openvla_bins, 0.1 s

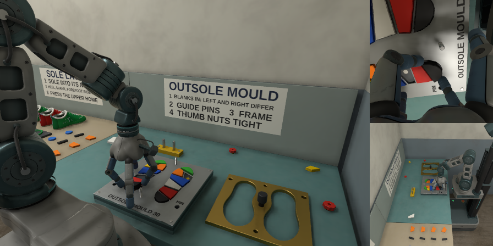R -158 179 679, 0 94 34, -99 5 -13, 47, tips 0 -33 156, 97 0 156, 0 33 157, -97 0 156. Base. Camera 450, 0 -94 -34

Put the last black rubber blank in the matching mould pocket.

128 128 128 128 128 128 51 128 128 128 128 128 128 128 128 128 128 128 128 128 128 128
